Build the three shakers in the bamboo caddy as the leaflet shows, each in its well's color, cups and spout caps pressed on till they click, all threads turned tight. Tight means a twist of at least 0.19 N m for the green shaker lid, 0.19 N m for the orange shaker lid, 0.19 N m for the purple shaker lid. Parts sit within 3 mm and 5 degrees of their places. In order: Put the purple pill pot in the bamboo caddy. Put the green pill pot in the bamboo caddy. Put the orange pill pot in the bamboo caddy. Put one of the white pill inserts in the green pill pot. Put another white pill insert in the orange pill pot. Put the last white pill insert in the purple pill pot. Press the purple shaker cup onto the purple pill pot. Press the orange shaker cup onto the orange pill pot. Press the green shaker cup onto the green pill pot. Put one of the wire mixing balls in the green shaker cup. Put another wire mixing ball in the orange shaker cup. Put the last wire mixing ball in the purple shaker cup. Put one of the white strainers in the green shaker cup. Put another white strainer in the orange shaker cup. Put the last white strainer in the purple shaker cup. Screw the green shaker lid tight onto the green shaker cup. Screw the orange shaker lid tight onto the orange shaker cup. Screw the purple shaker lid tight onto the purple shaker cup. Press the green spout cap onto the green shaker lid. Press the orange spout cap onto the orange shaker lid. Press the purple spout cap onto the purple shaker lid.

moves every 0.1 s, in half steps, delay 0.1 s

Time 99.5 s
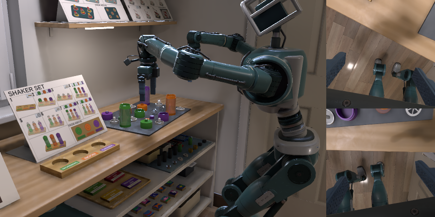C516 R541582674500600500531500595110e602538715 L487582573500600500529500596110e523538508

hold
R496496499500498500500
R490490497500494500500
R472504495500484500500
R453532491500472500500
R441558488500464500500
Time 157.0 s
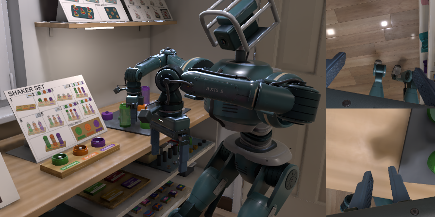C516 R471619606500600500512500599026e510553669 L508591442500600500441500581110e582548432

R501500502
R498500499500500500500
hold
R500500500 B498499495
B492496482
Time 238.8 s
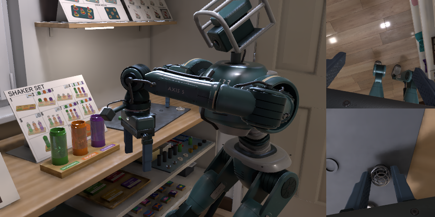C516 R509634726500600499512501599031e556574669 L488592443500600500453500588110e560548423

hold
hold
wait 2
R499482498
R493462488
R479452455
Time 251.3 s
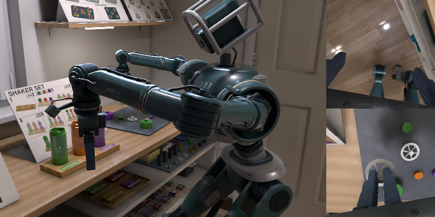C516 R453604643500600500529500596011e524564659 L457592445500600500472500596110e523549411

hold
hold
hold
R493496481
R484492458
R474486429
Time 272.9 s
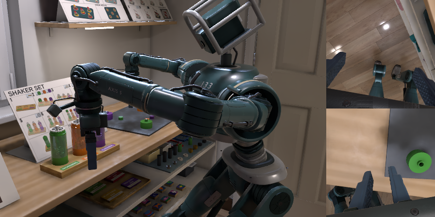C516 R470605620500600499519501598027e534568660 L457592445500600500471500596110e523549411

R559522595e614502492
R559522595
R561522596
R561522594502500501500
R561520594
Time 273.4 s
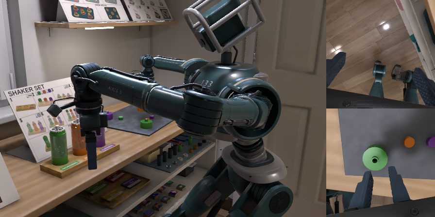C516 R486611645500600499519501598027e561569656 L457592445500600500471500596110e523548411

R559520593e563512474
R559520595
R559520595
R561520596502502499500
R561522594e527502485
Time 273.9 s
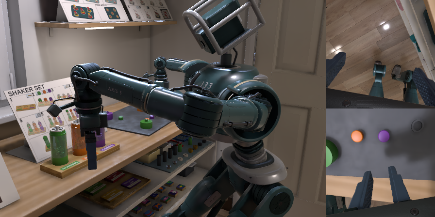C516 R502616670500600499519501598027e574570650 L457591445500600500472500596110e523549411

R561522594e518510488
R561522596
R561522596
R561522594
R559520593
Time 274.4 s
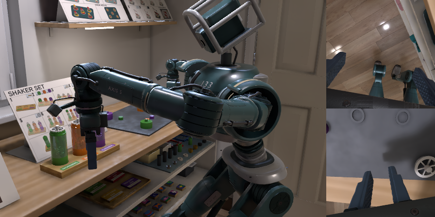C516 R517622693500600499520501598027e576571649 L457592445500600500472500596110e523549411

R552520581
R535518560
R519512536
hold
hold
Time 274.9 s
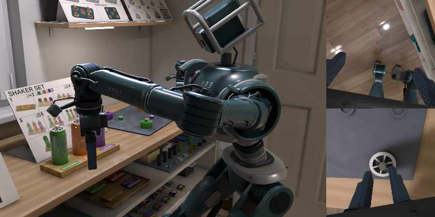C516 R528626711500600499520502598027e572572651 L457592445500600500471500596110e523549411

hold
hold
hold
R498514501
R498528501
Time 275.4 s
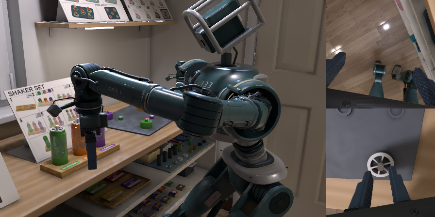C516 R528627711500600499520501598027e572572651 L457592445500600500471500596110e523549411

R498532501
R500526500500500500473
R500516500
R500508500
hold
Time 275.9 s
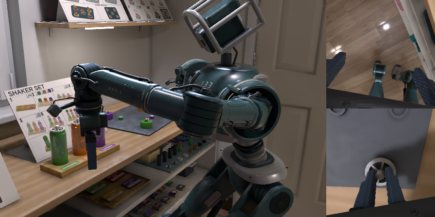C516 R528633711500600499520501598011e572574651 L457592445500600500471500596110e523549411

hold
hold
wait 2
R499482498
R494464490
R477454463
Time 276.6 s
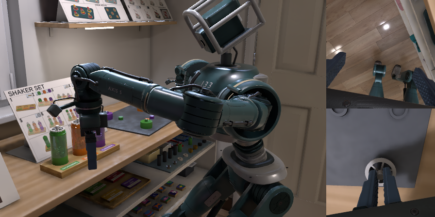C516 R527629710500600499520501598010e572573651 L457592445500600500471500596110e523549411

R456454434e522492487
R444462416
R443470412500500500500
R442474409
R442474409
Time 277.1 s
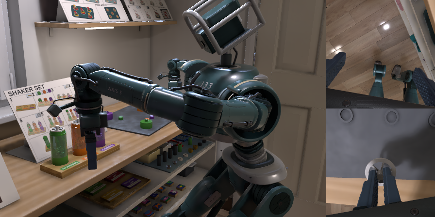C516 R516620692500600501520499598010e576571649 L457592445500600500471500596110e523549411

R441474407498498499500
R441476407e485500510
R440476409e477502515
R440476409e466500520
R440476409e459490522
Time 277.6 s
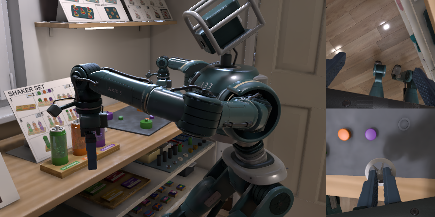C516 R499613666501600501519499598010e571569652 L457592445500600500471500596110e523549411

R440476409e454470523 Le500494500
R440476409498498501500e448468523
R442478407e435484524
R442474409e421494524
R442476409
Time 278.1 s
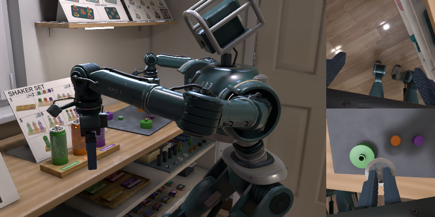C516 R484606642500600500518499598010e555564658 L457592445500600500471500596110e523549411

R440476409500498500500
R442476409500498500500
R442474409
R442476409
R442476409
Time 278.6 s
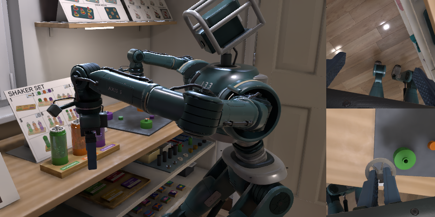C516 R468599617500600501518499598010e526564660 L457592445500600500471500596110e523548411

R441476411
R441476411498498499500
R442476409e386500454 Le500500500
R442476409e393494446
R441474411e402490440
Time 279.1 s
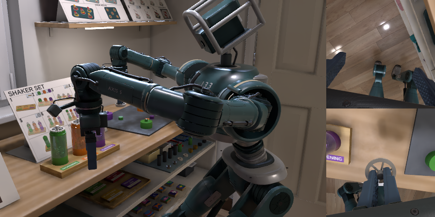C516 R453593593501600500517500599010e495564649 L457591445500600500471500596110e523548411

R441478411499498502500
R442480409e418480428
R442486409e428468424
R445496414e442466430
R463516444e470476459
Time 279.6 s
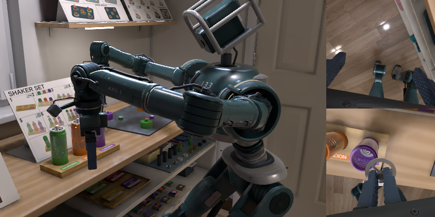C516 R438589569501600500516499599010e474558629 L457591445500600500471500596110e524548411

R485532477e492496490
R497526497e501504502
R499510502
hold
hold
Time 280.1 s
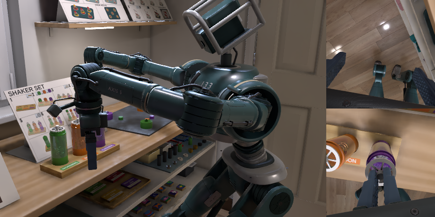C516 R436593566500600500516500599010e473558628 L457592445500600500471500596110e524549411

hold
hold
R500506500
R500510500
R502514501
R502514501
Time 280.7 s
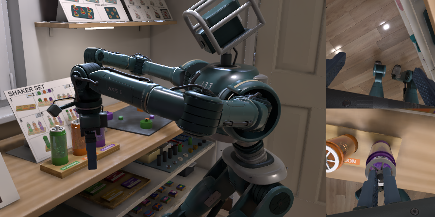C516 R436595566500600500516500599010e473558628 L457592445500600500471500596110e523548411

R500512500
R498512499
R500512500
R500512500
R500508500
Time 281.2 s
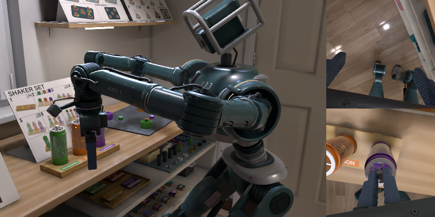C516 R436598566500600500516500599010e473560629 L457592445500600500472500596110e523548411

hold
hold
R500500500500500500512
hold
hold
hold
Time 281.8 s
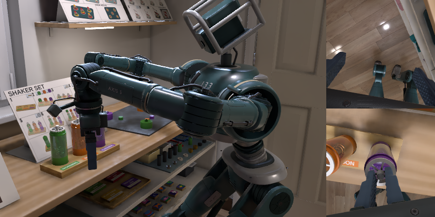C516 R436598566500600500516500599022e473560629 L457592445500600500471500596110e523548411

R501490502500498500500
R505472505
R518462526500490500500
R538468556500474500500
R554484581500464500500
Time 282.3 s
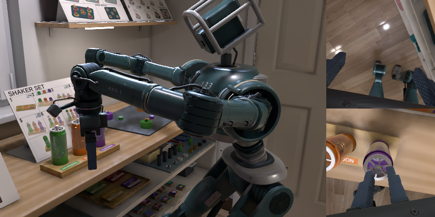C516 R438593570500600500510500600022e477559633 L457592445500600500471500596110e524548411

R561504589500462500500
R559522589501462498540
R559536589501460498540
R559544587501460498540
R561548587500462500539
